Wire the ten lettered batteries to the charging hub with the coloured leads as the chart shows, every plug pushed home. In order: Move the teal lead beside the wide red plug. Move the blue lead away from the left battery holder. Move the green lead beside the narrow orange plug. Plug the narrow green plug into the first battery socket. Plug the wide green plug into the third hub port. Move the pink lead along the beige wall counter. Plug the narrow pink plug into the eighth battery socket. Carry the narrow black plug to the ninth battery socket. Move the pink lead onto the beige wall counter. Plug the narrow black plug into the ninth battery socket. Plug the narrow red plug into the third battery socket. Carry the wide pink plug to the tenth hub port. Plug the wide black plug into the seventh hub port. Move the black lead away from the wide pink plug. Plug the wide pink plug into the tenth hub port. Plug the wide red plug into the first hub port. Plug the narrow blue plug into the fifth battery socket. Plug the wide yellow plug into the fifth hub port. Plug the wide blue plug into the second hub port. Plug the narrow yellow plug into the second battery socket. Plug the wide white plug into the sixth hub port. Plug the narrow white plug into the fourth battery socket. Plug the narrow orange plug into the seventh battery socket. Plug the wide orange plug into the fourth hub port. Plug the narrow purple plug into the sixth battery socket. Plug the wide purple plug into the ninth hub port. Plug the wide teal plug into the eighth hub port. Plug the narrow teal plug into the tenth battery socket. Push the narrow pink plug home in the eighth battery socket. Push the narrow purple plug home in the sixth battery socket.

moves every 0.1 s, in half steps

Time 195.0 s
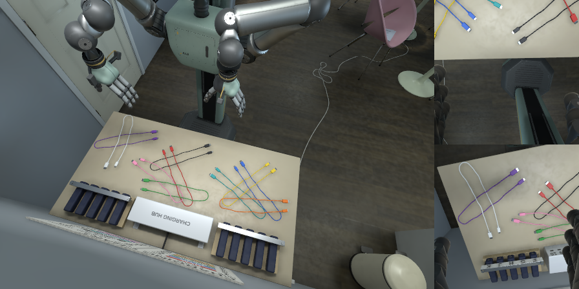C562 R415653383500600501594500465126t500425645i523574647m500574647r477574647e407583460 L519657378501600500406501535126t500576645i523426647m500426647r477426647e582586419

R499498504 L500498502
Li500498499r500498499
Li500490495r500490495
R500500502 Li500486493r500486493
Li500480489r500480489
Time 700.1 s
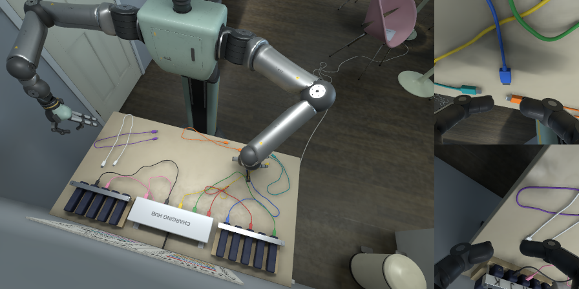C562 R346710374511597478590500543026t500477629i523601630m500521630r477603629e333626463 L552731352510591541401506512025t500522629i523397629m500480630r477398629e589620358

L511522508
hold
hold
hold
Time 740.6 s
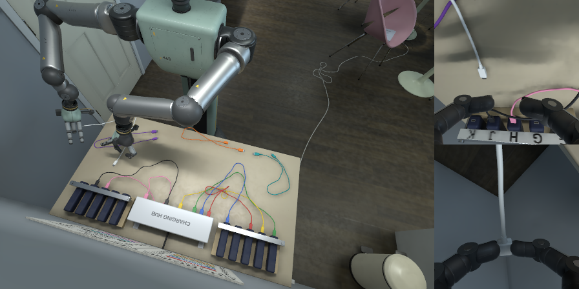C562 R328730390466590474549493413010t500484630i523601630m500511631r477603628e335631474 L400724352474591467586506450025t500522629i523397629m500480631r477397629e485635353

L418540495
L444538495
L470534497e475540531
L492520499
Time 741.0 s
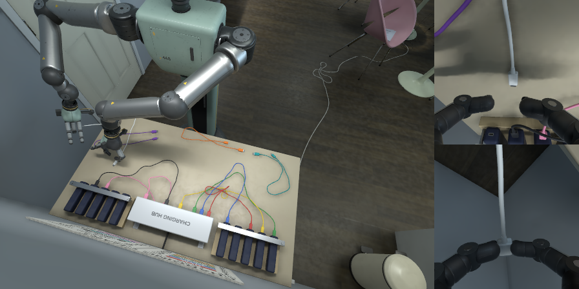C562 R328730390466590474549493413010t500484630i523601630m500511631r477603628e334631474 L386733351474591467586506450025t500522629i523397629m500480631r477397629e474643363

hold
L504498499
hold
hold
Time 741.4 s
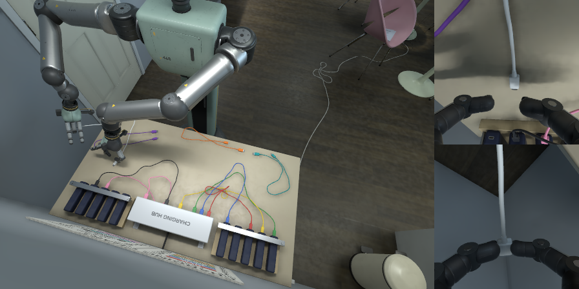C562 R328730390466590474549494413010t500484630i523601630m500511631r477603628e335631474 L386734351474590467586507450025t500522629i523397629m500480631r477397629e474644364

hold
L504498501
R504496501 L506498501
hold
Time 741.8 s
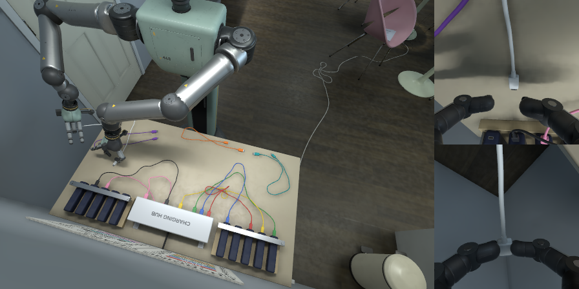C562 R328730390466590474549493413010t500484630i523601630m500511631r477603628e334631474 L386734351474590467586507450025t500522629i523397629m500480631r477397629e474644363

hold
hold
L505510497
L505522495498498500500
L505530495
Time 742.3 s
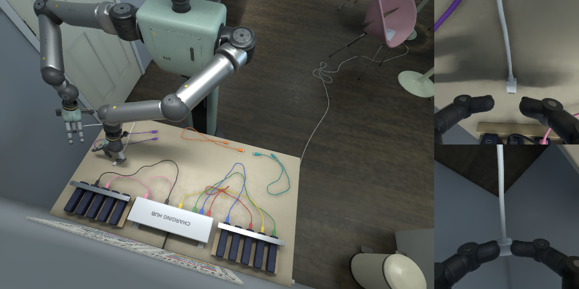C562 R328730390466590474549493413010t500484630i523601630m500511631r477603628e334631474 L387737350474590466586506450025t500522629i523397629m500480631r477397629e474645364

L505530497
L504524501500500500500e498524510
L504514501e499520508
Le499510504
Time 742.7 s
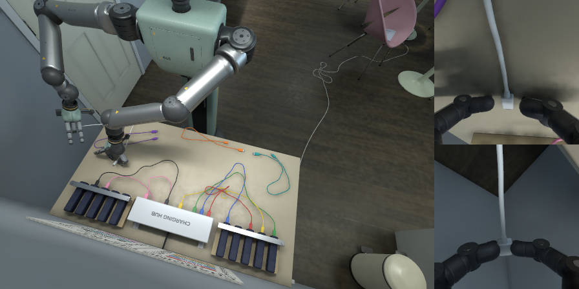C562 R328730390466590474549493413010t500484630i523601630m500511631r477603628e334630474 L387742350474590466587506450025t500522629i523397629m500480631r477397629e474650365

hold
hold
hold
L502498502t500496500m500504500
L500498502t500495500m500505500
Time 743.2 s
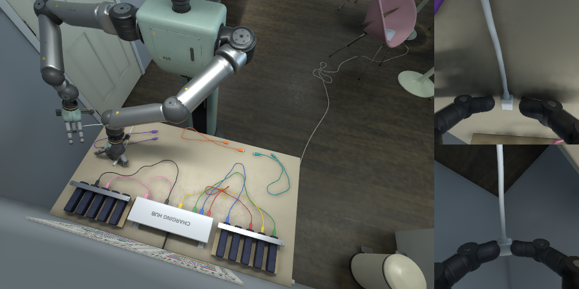C562 R328730390466590474549493413010t500484630i523601630m500511631r477603628e334631474 L387742349474590466587506450022t500521629i523397629m500481631r477397629e475650365

Lt500495500m500505500
Lt500496500m500505500
Lt500497500m500505500
Lt500497500m500505500
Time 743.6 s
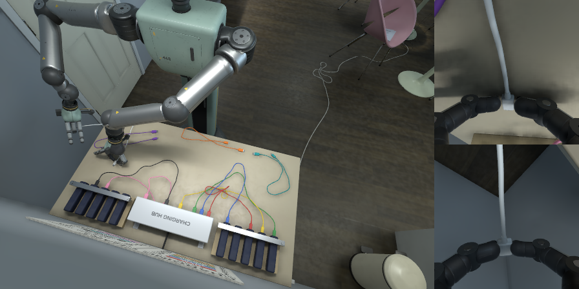C562 R328730390466590474549493413010t500484630i523601630m500511631r477603628e334631474 L387742349474590466587506450012t500517629i523397629m500487631r477397629e474650365

Lt500497500m500505500
Lt500496500m500505500
Lt500498498m500504497
Lt500493494i500503503m500513491r500503503
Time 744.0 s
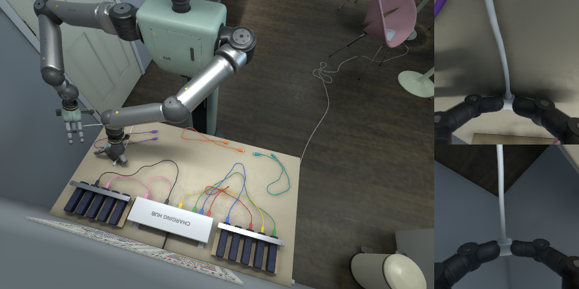C562 R328730390466590474549493413010t500484630i523601630m500511631r477603628e334631474 L387742350474590466587506450008t500515630i523397629m500490631r477397629e474650365

Lt500487490i500506505m500521483r500506505
Lt500485490i500507506m500523483r500508506
Lt500484490i500506505m500524483r500507505
Lt500487492i500506505m500520487r500506505
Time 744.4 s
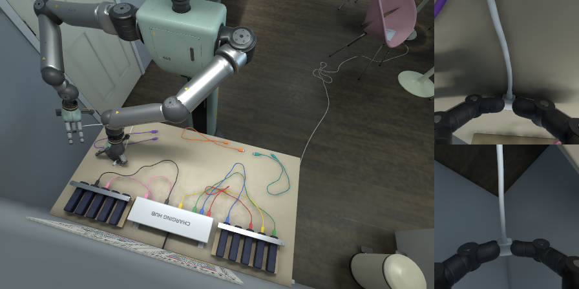C562 R328730390466590474549493413010t500484630i523601630m500511631r477603628e334631474 L386742350474590466587506450007t500515629i523402633m500490630r477405635e474650365

Lt500486491i500507505m500521486r500507504
L502496502t500484489i500508506m500523483r500507504
Lt500483488i500508506m500525481r500507504
L504496501t500482487m500526479r500507504
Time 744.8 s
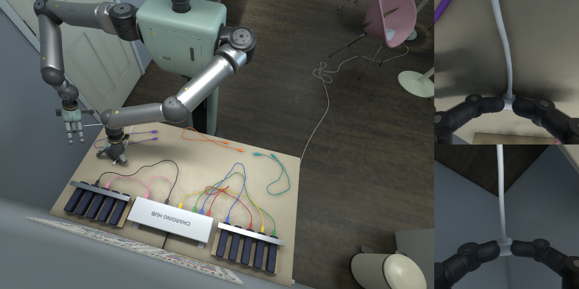C562 R328730390466590474549493413010t500484630i523601630m500511631r477603628e334631474 L386742350474590466587507450007t500515629i523405636m500490630r477413640e474650365

Lr500507504
L504496499r500507504
Lr500506503
hold
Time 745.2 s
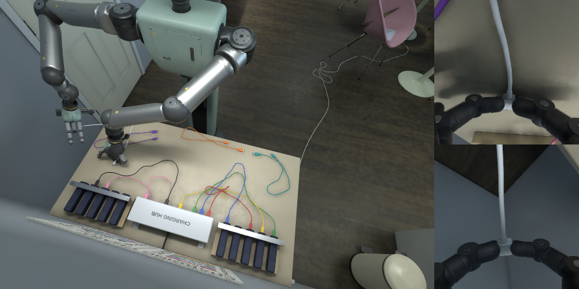C562 R328730390466590474549493413010t500484630i523601630m500511631r477603628e334631474 L386741350474590466587507450007t500515629i523408638m500490630r477421645e475650365

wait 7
Li500491493m500526480r500488493
Li500487489r500483490
Li500487489r500483490
L501496504i500492493r500484489
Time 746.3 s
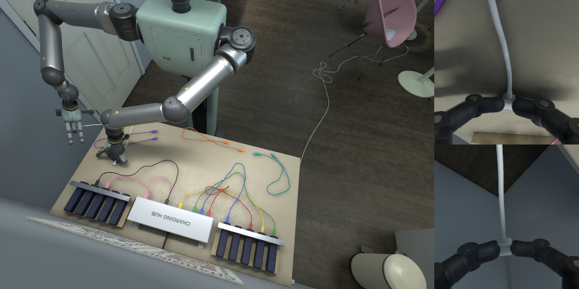C562 R328730390466590474549494413010t500484630i523601630m500511631r477603628e334631474 L387742349474590466587506450007t500515629i523398630m500490630r477408637e474650365

Li500500499r500489491
L502496502i500503502
Li500503503
Li500506505r500495495
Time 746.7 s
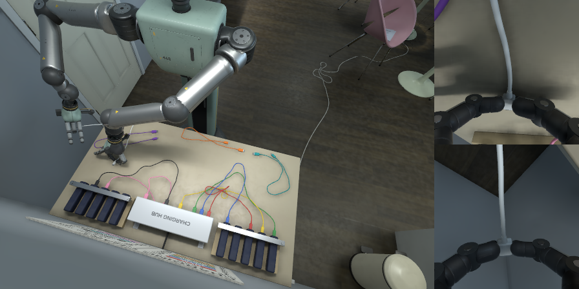C562 R328730390466590474549493413010t500484630i523601630m500511631r477603628e334631474 L386741350474590466587506450007t500515629i523398630m500490630r477400632e474649365

hold
hold
L512470512500496500500
L525442522500494500500
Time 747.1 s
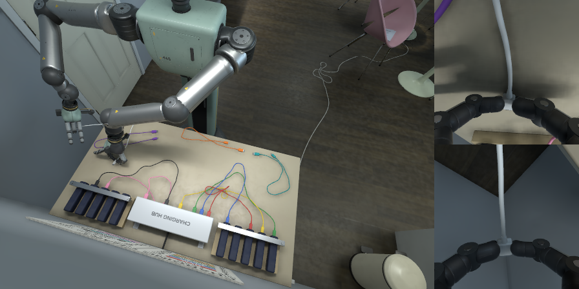C562 R328730390466590474549493413010t500484630i523601630m500511631r477603628e334631474 L387739351475590465587506451007t500515629i523404634m500490630r477398630e475648364

R504496503 L541438525500490500500
L554448520500488500500
L564452520500486500500
R504494501500498500500 L570458519502484500500e524470475
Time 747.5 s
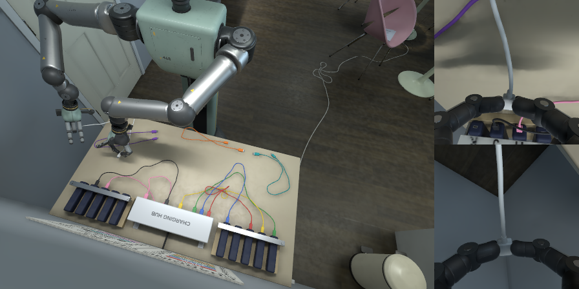C562 R328730390466590474549493413010t500484630i523601630m500511631r477603628e335631474 L398727355477590463591506459007t500515629i523404634m500490630r477398629e481645357

R517478497500490500500 L576460520500482500500e520438473
R531462495500480500500 L580462520500482498500e513422480
R542460490500472500500 L586466519502482498500e517416482
R547468485500466500500 L589470514502482498500e516412488
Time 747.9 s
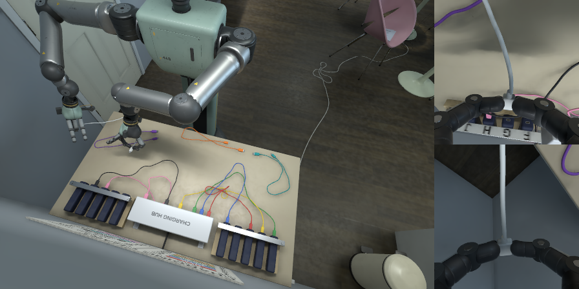C562 R334724388470590470560493420010t500484630i523601630m500511631r477603628e335630477 L415719358481590461595507471007t500515629i523404634m500490631r477398629e486629352

R551476482500462500500 L594478508500480498500e517412495
R554478480500462500500 L597484503500480498500e518414499
R554480480500464500500 L597488501502482498500e524416502
R554482480500466500500 L597488501502482498500e526424504
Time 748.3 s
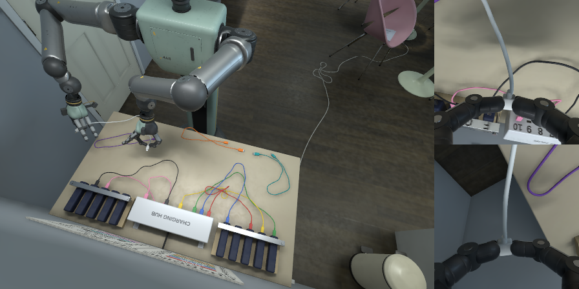C562 R345719384480591463580494440010t500484630i523601630m500511631r477603628e335630477 L436715359487590458599507485007t500515629i523404634m500490631r477398629e491610351

R555488482500472500500 L598492497502482498500e530444501
R554490480500476500500 L595494490500484498500e542468488
R556492480500480500500 L594496484500486498500e554486480
R556494480500482500500 L590498480500488498500e562488477
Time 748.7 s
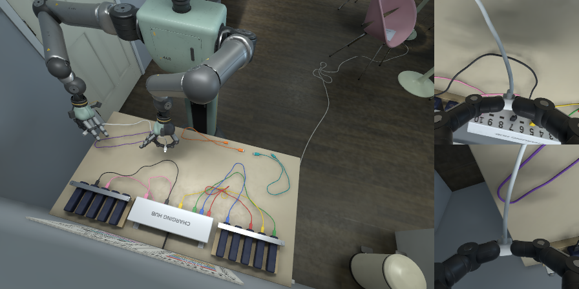C562 R357717379487591460590494457010t500484630i523601630m500511631r477603628e334630471 L456714356493590457600507497007t500515629i523404634m500490631r477398629e501601349

R558494481500482500500 L588498481500490498500e562494479
R553494482500482500500 L579498484500490500500e559496483
R532496491 L548500491e536496491
R512498500 L517498497
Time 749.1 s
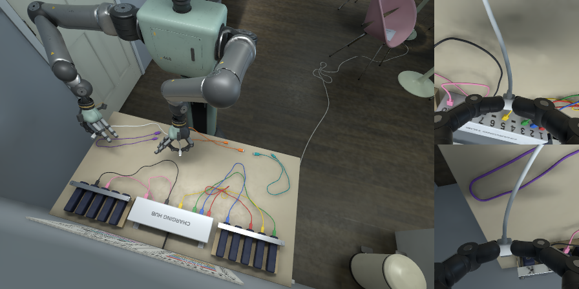C562 R367717375491591459594494467010t500484630i523601630m500511631r477603628e333629464 L472714352495590457600507504007t500515629i523404634m500490631r477398629e512600345

hold
R500498502 L500498502
hold
hold
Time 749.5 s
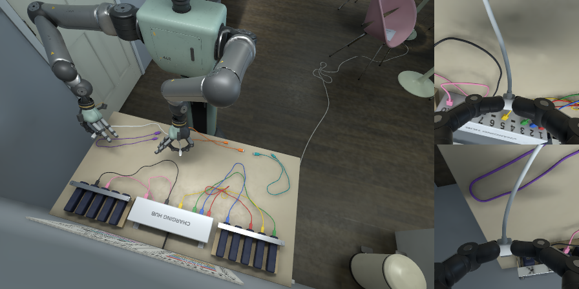C562 R367717375492591458594494467010t500484630i523601630m500511631r477603628e333629464 L472714352496590457600506504007t500515629i523404634m500490631r477398629e512600345

L504500501
R504496499 L504500501
hold
hold
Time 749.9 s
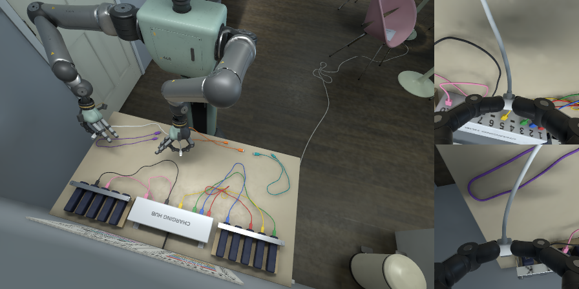C562 R367717374492591458594494467010t500484630i523601630m500511631r477603628e333629464 L472714352496590457600506504007t500515629i523404634m500490631r477398629e513600345

hold
R539480484500498500500e497488453 L537482481500504500500
R576462467500496500500e501480405 L575466461500510500500
R594458458500494502500e506474382 L594466452500512500500
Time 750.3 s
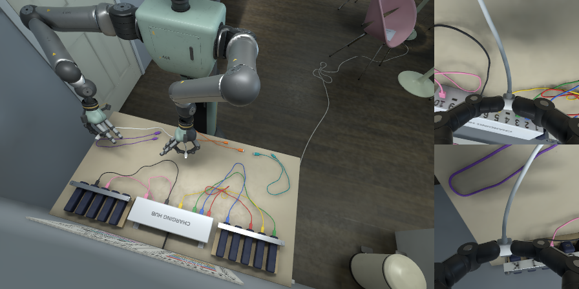C562 R377712370493591458595493469010t500484630i523601630m500511631r477603628e333627454 L482710347494590458600506499007t500515629i523404634m500490631r477398629e525597344

R596464458e519470377 L598470452500512500500
R593474460500498500500 L594474456498512500500
R593484462500496500500 L592482457498512500500
R595488460 L594490458498512500500
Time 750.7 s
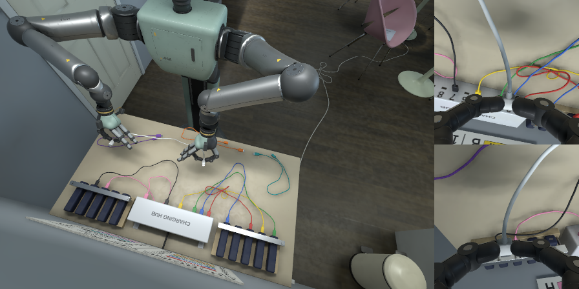C562 R398707360494590458596494472010t500484630i523601630m500512631r477603628e338621426 L502705337490590458599506490007t500515629i523404634m500490631r477397629e562596349

R595492462500498500500e566478377 L598494458498512500500e663538574
R597494462500498500500e577462384 L598498456498512500500e651558586
R595496462e585460396 L596502458498512500500e637584594
R593500462500498500500e591460409 L593508460500510498500e611596592
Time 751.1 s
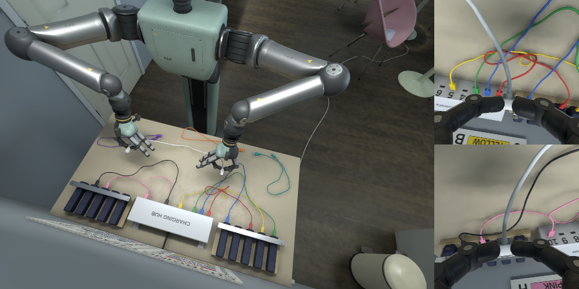C562 R418707351494591458596494473010t500484630i523601630m500512631r477603628e355614400 L522706327486590459598507481007t500515629i523404634m500490631r477397629e596610367

R591504461e593472419 L592512457500510498500e586588588
R589508459e594492426 L592518456498508498500e560568582
R589514461500498500500e589510437 L586522457498506498500
R587520461e583520446 L573528457498506500500
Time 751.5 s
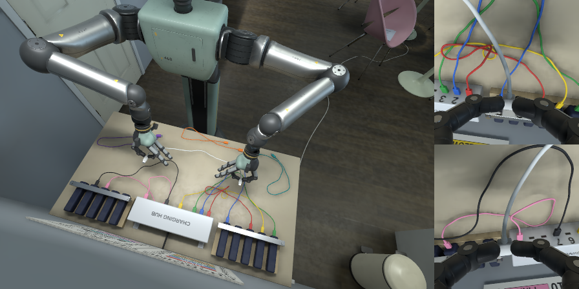C562 R439709342494591458596494474010t500484630i523601630m500512631r477603628e375611383 L541711317484590461597506475007t500515629i523404634m500490631r477397629e611624385

R587522461e586520453 L564534455498504500500
R585524461e587522459 L549542457498502498500
R583524460e584526466 L530542460e493504481
R581524462e583528472 L514526478e492506485
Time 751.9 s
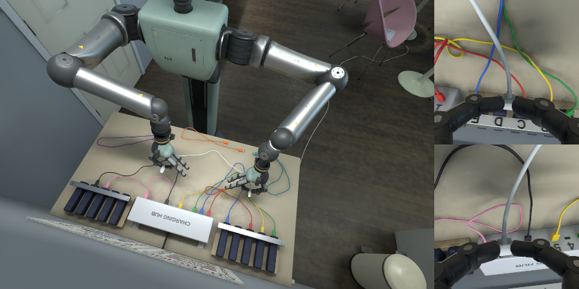C562 R458715332494591459596494474010t500484630i523601630m500512631r477603628e394616374 L550720308484590461596506473007t500515629i523404634m500490631r477397629e611627386

R580526464e582528478 L501508494
R556524464
R524528463498498500500
R512538447498496500500
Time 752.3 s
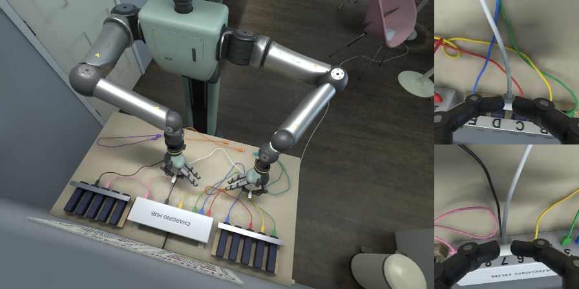C562 R468722323494591458597495475010t500484630i523601630m500512631r477603628e408622370 L550720307484590460596506473007t500515629i523404634m500490631r477397629e611627385

R514548433498496500500e531550495
R512550433498496500500
R507548440498496500500
R501532454498496500500
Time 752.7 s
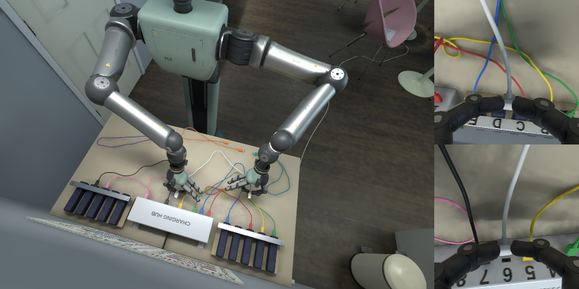C562 R471733308495591458597495477010t500484630i523601630m500512631r477603628e415631369 L550720307484590460596506473007t500515629i523404634m500490631r477397629e611627385

R493518465
R493506481
hold
hold
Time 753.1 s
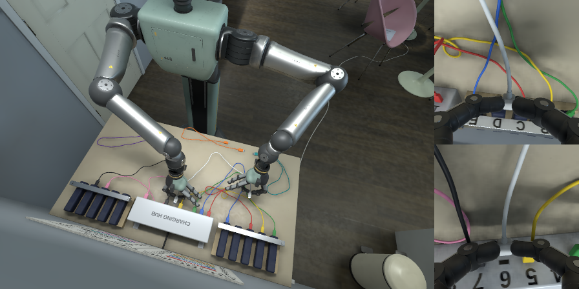C562 R470735305495590458597495478010t500484630i523601630m500512631r477603628e417634370 L550720307484590460596506473007t500515629i523404634m500490631r477397629e611627385

hold
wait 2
R495498503
R493498505 L495496505
L493496505
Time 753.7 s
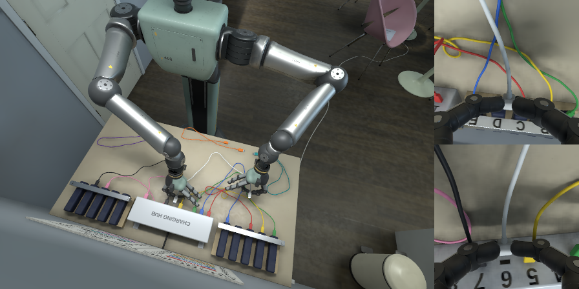C562 R469735305495590458597495478010t500484630i523601630m500512631r477603628e416634370 L550720308484590460596506473007t500515629i523404634m500490631r477397629e611627385

hold
hold
hold
R497498495501500504500
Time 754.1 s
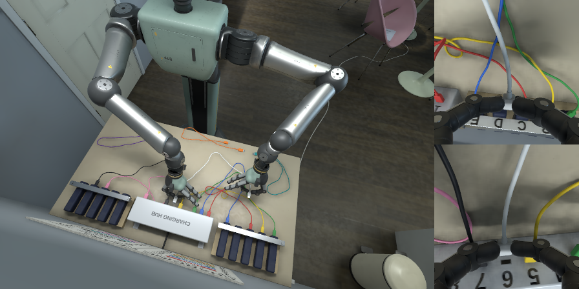C562 R469735305495590458597495478010t500484630i523601630m500512631r477603628e416634370 L549720308484590460596506473007t500515629i523404634m500490631r477397629e611627385

R494496487503498509500
R494496487
R494496489500500502500
R494498489
